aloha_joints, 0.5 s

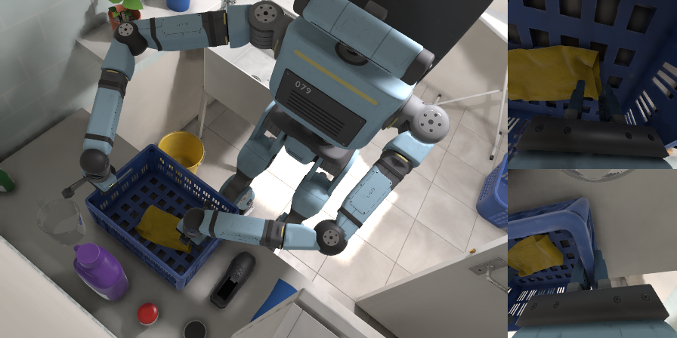R joints 71 49 -91 78 81 -72 -149, 659 -411 1007, 0 0 -100, 0 -100 0, 10. L joints 62 -2 -93 61 67 -72 -113, 584 -105 918, 0 -6 -100, 0 100 -6, 26. Torso joints 486. Camera 935 116 2107, -52 -15 -84, -56 80 20
[1.076, -0.031, -1.626, 1.071, 1.169, -1.257, -1.977, 0.27, 1.237, 0.857, -1.596, 1.368, 1.409, -1.260, -2.603, 0.11, 0.486]

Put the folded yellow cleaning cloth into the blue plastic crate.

[1.212, -0.010, -1.611, 1.222, 1.162, -1.386, -1.865, 0.64, 1.238, 0.856, -1.597, 1.369, 1.407, -1.261, -2.603, 0.00, 0.486]
